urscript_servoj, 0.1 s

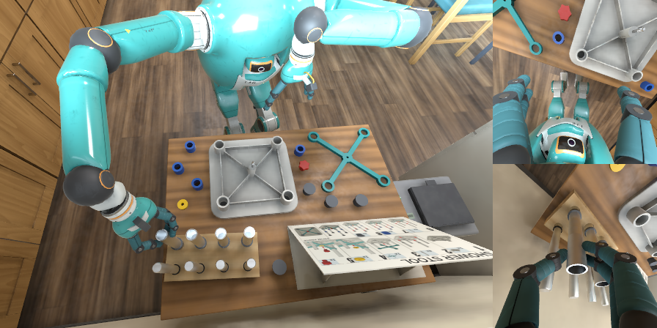R joints -30 132 42 58 141 -63 -132, 619 -494 196, 32 19 -93, -51 86 0, 19, tips 0 -18 145, 12 18 146, -12 18 146. L joints 134 42 -67 112 -70 97 13, 371 -23 246, 0 0 -100, 0 -100 0, 126, tips 0 75 145, 12 -74 147, -12 -74 147. Torso joints 313. Base. Camera 771 -358 787, -40 20 -89, 39 92 4
servoj([-0.5288, 2.3116, 0.7373, 1.0168, 2.4648, -1.1075, -2.3099]) # right
rq_move(217) # right
set_thumb([0.000, -0.018, 0.145]) # right
set_index([0.012, 0.018, 0.146]) # right
set_middle([-0.012, 0.018, 0.146]) # right
servoj([2.3450, 0.7255, -1.1655, 1.9487, -1.2191, 1.6891, 0.2184]) # left
rq_move(0) # left
set_thumb([0.000, 0.075, 0.145]) # left
set_index([0.012, -0.074, 0.147]) # left
set_middle([-0.012, -0.074, 0.147]) # left
set_torso([0.313])
set_base([0.000, 0.000, 0.0000])

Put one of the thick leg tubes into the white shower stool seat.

servoj([-0.4970, 2.3192, 0.7360, 1.0008, 2.4482, -1.1458, -2.2958]) # right
rq_move(247) # right
set_thumb([0.000, 0.001, 0.137]) # right
set_index([0.012, 0.003, 0.141]) # right
set_middle([-0.012, 0.004, 0.141]) # right
servoj([2.3448, 0.7263, -1.1653, 1.9497, -1.2190, 1.6889, 0.2186]) # left
